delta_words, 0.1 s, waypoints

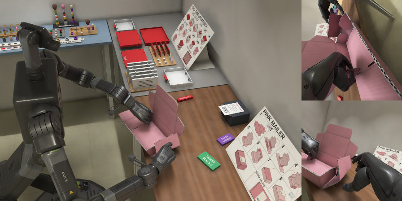R 77 1202 1048, 15 71 69, 60 -62 51, 52, tips 15 1 124, 15 93 125, 6 44 74, -10 40 66, -22 39 60. L -8 1258 1313, 41 84 35, -64 -1 76, 0, tips 16 -37 107, 19 -50 108, 6 -45 62, -10 -43 56, -22 -42 51. Base. Camera 2088, 1 65 76, 100 -1 0

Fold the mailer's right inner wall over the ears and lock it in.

R right 1 down 14 away 31 tipaway 6 ccw 1 tipright 2 open 2t500499500i500501500m499500500r501500500l500500500 L down 1 away 1 tipaway 0t504480487i504516487m500500500r500500500l501501501 B500500500
